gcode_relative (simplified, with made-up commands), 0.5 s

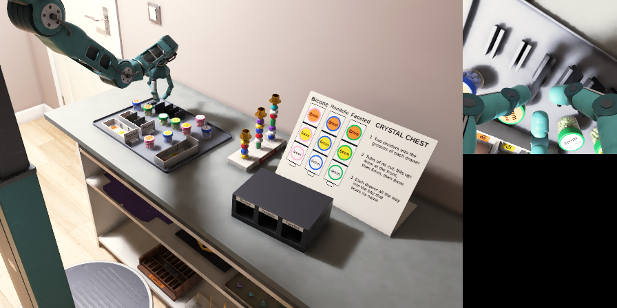R 572 170 927, 0 0 -100, 0 -100 0, 22, tips 0 -20 152, 17 10 152, -16 10 153. Base. Camera -388 -1073 1728, 62 54 -57, 68 -74 3

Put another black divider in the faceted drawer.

G91 G1 X-0.4 Y0.1 Z-9.0 A0.0 B0.0 C0.0 S21.9
